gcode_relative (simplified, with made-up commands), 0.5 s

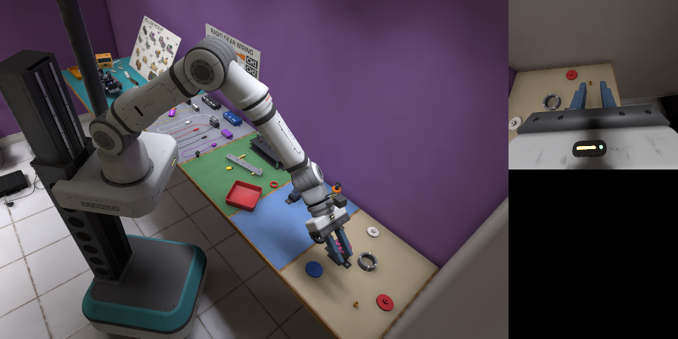R 746 -217 161, 54 -57 -62, -71 -71 3, 26. Base. Camera 527 -692 853, -5 74 -67, 99 13 7

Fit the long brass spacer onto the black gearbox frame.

G91 G1 X22.7 Y-24.3 Z-82.1 A3.0 B1.5 C3.7 S25.5
